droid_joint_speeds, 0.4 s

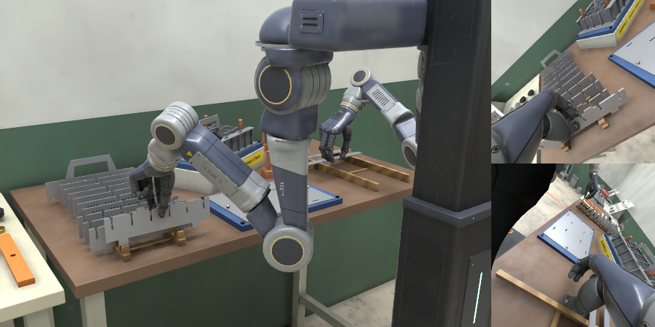R joints 43 41 -30 79 62 -115 -82, 457 -272 76, -1 0 -100, 1 100 0, 32, tips 15 23 125, 23 70 125, 6 70 125, -10 40 67, -22 39 60. L joints 18 4 29 128 25 -104 -35, 341 347 88, 0 0 -100, -100 -1 0, 0, tips 15 -42 124, 23 -53 126, 6 -54 125, -9 -40 61, -18 -34 62. Torso joints 611. Base. Camera -590 766 505, 79 -54 -30, -56 -83 0

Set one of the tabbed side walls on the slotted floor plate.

[0.00, 0.00, 0.00, 0.00, 0.00, 0.00, 0.00, 0.66, 0.000, 0.000, 0.000, 0.000, 0.000, 0.000, 0.000, 0.000, 0.000, 0.000, 0.000, 0.000, 0.000, 0.000, 0.000, -0.57, -0.36, -0.57, 0.40, -0.52, 0.19, 0.89, 1.00, 0.000, 0.000, 0.000, 0.000, 0.000, 0.000, 0.000, 0.000, 0.000, 0.000, 0.000, 0.000, 0.000, 0.000, 0.000, 0.000, 0.000, 0.000, 0.000]
